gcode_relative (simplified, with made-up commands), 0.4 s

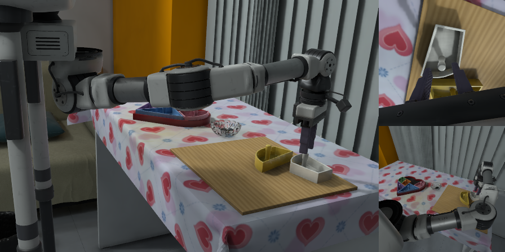R 829 -163 81, 0 0 -100, -73 -69 0, 38. Base. Camera 284 -1081 456, 22 92 -31, 97 -22 4

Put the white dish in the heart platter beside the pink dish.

G91 G1 X-0.1 Y0.1 Z-22.3 A0.0 B0.0 C0.0 S7.5
